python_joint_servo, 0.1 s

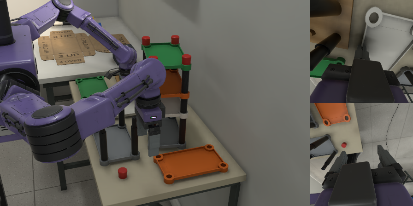R joints 143 74 43 126 70 105 -168, 401 -300 221, 0 0 -100, 0 -100 0, 94. L joints 112 50 37 96 -60 -63 51, 505 324 24, 0 0 -100, -2 -100 0, 3. Torso joints 708. Base. Camera 137 -1114 821, 29 83 -49, 95 -32 1
right.servo_j([2.504, 1.294, 0.752, 2.196, 1.226, 1.837, -2.924])
right.gripper.move(0.094)
left.servo_j([1.948, 0.879, 0.650, 1.674, -1.055, -1.098, 0.889])
left.gripper.move(0.003)
torso.move(0.708)
base.move(0.000, 0.000, 0.000)

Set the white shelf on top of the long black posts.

right.servo_j([2.507, 1.297, 0.752, 2.198, 1.224, 1.840, -2.925])
left.servo_j([2.043, 0.920, 0.657, 1.723, -1.007, -1.197, 0.917])
left.gripper.move(0.000)
